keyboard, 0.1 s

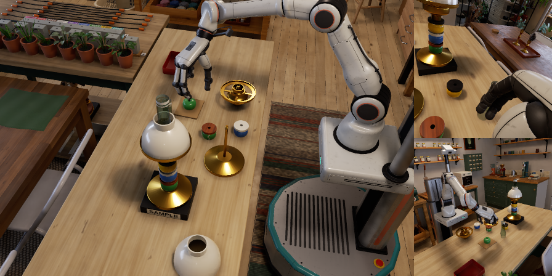R -19 900 1154, 17 95 -26, -84 0 -54, 67, tips 21 22 177, 34 111 178, 9 111 178, -14 57 93, -31 56 84. Base. Camera 1052, 1 71 71, 100 -2 0

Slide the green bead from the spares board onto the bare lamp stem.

> a9 f8 w19 e1 x1
